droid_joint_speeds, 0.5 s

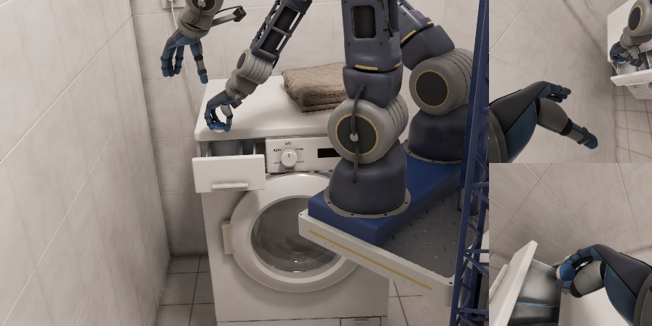R joints 2 46 21 105 43 -16 -60, 774 10 885, 10 -6 -99, 94 33 7, 29, tips 13 20 104, 18 62 105, 3 63 105, -10 57 102. L joints 15 -3 -3 125 26 25 -39, 599 223 1125, 0 0 -100, -100 0 0, 81, tips 13 10 103, 18 -89 104, 3 -89 105, -11 -90 102. Torso joints 547. Camera -357 924 1500, 67 -59 -45, -68 -73 -7

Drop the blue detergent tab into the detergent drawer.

[0.01, 0.04, 0.03, 0.00, -0.05, -0.04, 0.02, 0.82, 0.000, 0.000, 0.000, 0.000, 0.000, 0.000, 0.000, 0.000, 0.000, 0.000, 0.000, 0.000, 0.00, 0.00, 0.00, 0.00, 0.00, 0.00, 0.00, 0.00, 0.000, 0.000, 0.000, 0.000, 0.000, 0.000, 0.000, 0.000, 0.000, 0.000, 0.000, 0.000, 0.000]
